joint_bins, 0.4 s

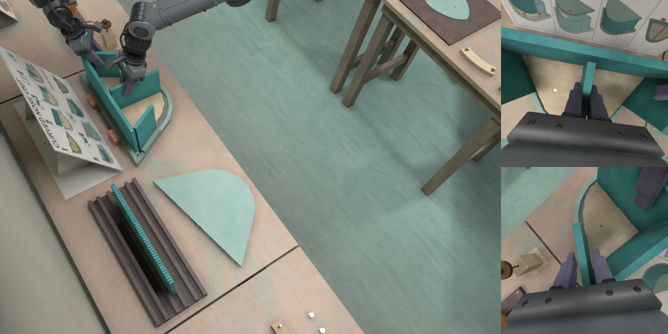R joints 74 35 -100 91 -59 7 -150, 440 -100 124, -17 36 -92, 91 42 0, 32. L joints 85 18 -119 91 -42 -17 -56, 515 33 117, 28 -20 -94, -58 -82 0, 16. Torso joints 555. Base. Camera 1277 618 1295, -48 -8 -87, -34 93 10

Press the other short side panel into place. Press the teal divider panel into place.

128 128 128 128 128 128 128 86 127 128 128 128 129 127 128 87 128 128 128 128
